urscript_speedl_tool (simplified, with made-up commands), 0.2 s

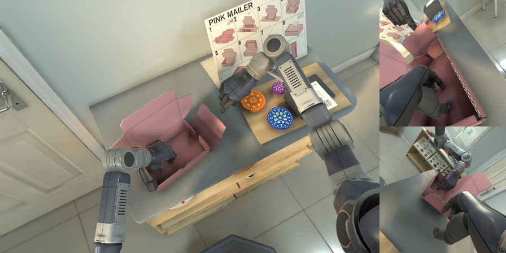R 88 808 486, -27 96 -4, -75 -24 -61, 23, tips 15 20 124, 15 74 125, 6 43 74, -10 40 66, -21 39 59. L -131 899 319, -1 100 0, -77 -1 -64, 19, tips 16 -20 124, 16 -65 124, 6 -43 73, -10 -41 64, -21 -39 58. Base. Camera 915, -5 89 46, 100 6 0

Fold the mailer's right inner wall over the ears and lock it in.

right: speedl(in_tool([0.010, 0.023, 0.072, 0.03, -0.01, 0.00]), a=5)
right: rq_move(193)
right: set_thumb([0.000, 0.000, 0.000])
right: set_index([0.000, 0.000, 0.000])
right: set_middle([0.000, 0.000, 0.000])
right: set_ring([0.000, 0.000, 0.000])
right: set_little([0.000, 0.000, 0.000])
left: speedl(in_tool([0.000, 0.000, 0.000, 0.00, 0.00, 0.00]), a=5)
left: rq_move(198)
left: set_thumb([0.000, 0.000, 0.000])
left: set_index([0.000, 0.000, 0.000])
left: set_middle([0.000, 0.000, 0.000])
left: set_ring([0.000, 0.000, 0.000])
left: set_little([0.000, 0.000, 0.000])
set_base([0.000, 0.000, 0.00])
